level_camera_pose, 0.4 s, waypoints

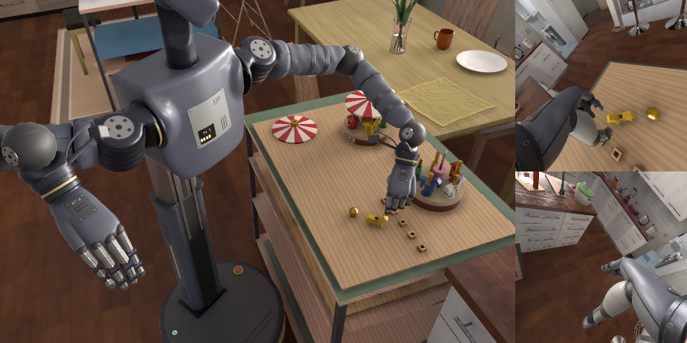R -271 574 440, 0 100 0, 76 0 -65, 96, tips 15 -12 123, 21 106 124, 4 106 125, -13 107 122, -28 104 102. L 339 940 870, -8 100 4, 27 -2 96, 23, tips 15 -20 124, 15 -73 126, 7 -43 74, -10 -41 66, -22 -39 60. Base. Camera 1903, -4 67 74, 100 5 0
R432643360500600500576500435096t500500500i500500500m500500500r500500500l500500500 L585735468492600504527498596023t500500500i500500500m500500500r500500500l500500500 B500500500

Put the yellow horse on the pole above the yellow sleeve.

L583738466488599506545500589023
